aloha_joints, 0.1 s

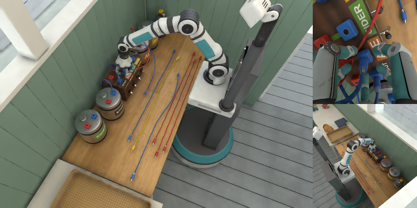R joints -13 31 94 1 47 -86, 646 141 207, 13 4 -99, -16 99 2, 53, tips 0 -37 146, 35 -11 146, 20 28 146, -19 27 146, -36 -14 147. Torso joints 667. Base. Camera 65 958 1395, 20 -47 -86, -92 -38 0
[-0.230, 0.536, 1.645, 0.018, 0.826, -1.507, 0.34, 0.000, -0.037, 0.146, 0.035, -0.011, 0.146, 0.020, 0.028, 0.146, -0.019, 0.027, 0.146, -0.036, -0.014, 0.147, 0.667, 0.000, 0.000, 0.000]

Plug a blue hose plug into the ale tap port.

[-0.229, 0.539, 1.638, 0.020, 0.833, -1.509, 0.36, 0.000, -0.037, 0.146, 0.035, -0.011, 0.146, 0.022, 0.030, 0.146, -0.022, 0.030, 0.147, -0.035, -0.012, 0.147, 0.667, 0.000, 0.000, 0.000]
